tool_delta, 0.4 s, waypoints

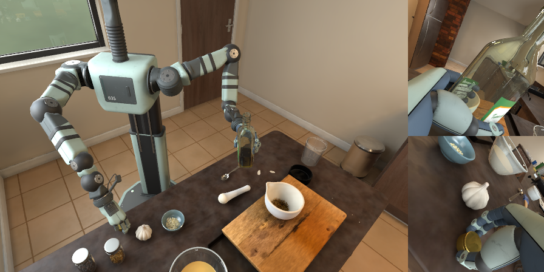R -276 778 442, 1 100 -1, 74 -2 -67, 26, tips 12 19 104, 20 56 105, 5 57 105, -8 36 47. L 172 563 646, -32 21 -92, -93 12 35, 55, tips 14 -5 105, 17 -74 105, 3 -71 106, -11 -72 103. Camera 794, 2 62 78, 100 -3 0

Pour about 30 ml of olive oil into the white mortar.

R500499506501500500485t501513497i499495499m500493498r500500500 L480435473533492498485t501471498i500525498m501512498r501506499
